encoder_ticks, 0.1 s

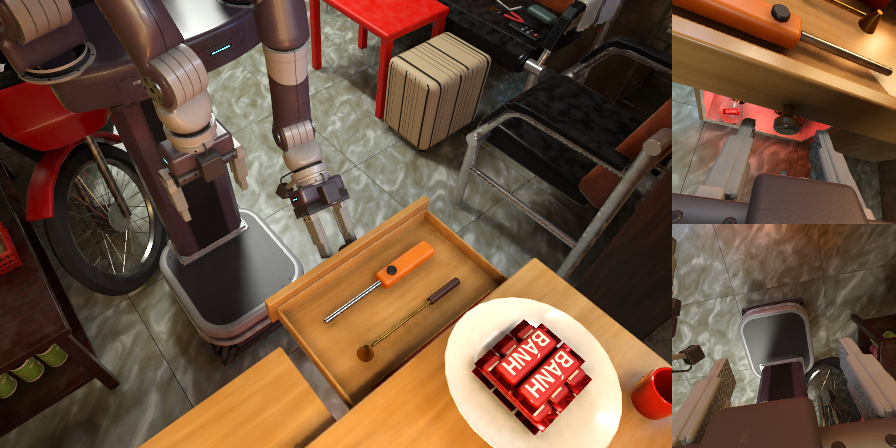R joints -14 17 31 103 0 28 14, 399 -103 140, 0 0 -100, 0 -100 0, 94. L joints -19 50 44 86 8 -51 17, 525 57 -1, 76 -14 -63, 1 -97 22, 50. Torso joints 825. Camera 914 -254 711, -48 38 -79, 62 79 0
1884,2247,2405,3217,2047,2371,2213,94,1833,2615,2551,3026,2143,1471,2239,50,825

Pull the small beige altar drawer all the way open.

1885,2250,2404,3214,2047,2373,2212,94,1831,2608,2553,3034,2148,1474,2235,90,825
